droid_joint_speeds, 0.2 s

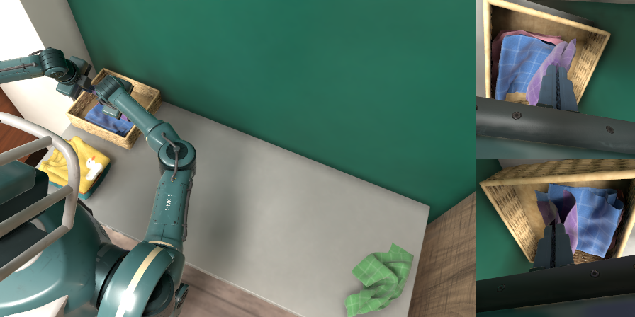R joints 82 -14 -91 53 -113 66 158, 549 183 892, 36 23 -91, -93 -1 -37, 3. L joints 94 57 -101 100 73 -68 -42, 544 299 924, 37 4 -93, 93 0 37, 2. Torso joints 372. Base. Camera -15 -396 1911, 46 15 -88, 39 -92 5

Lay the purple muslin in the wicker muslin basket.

[-0.11, -0.07, 0.08, -0.16, 0.27, 0.17, -0.21, 0.98, -0.06, 0.00, -0.03, -0.06, 0.35, -0.16, -0.21, 1.00, 0.000, 0.000, 0.000, 0.00]
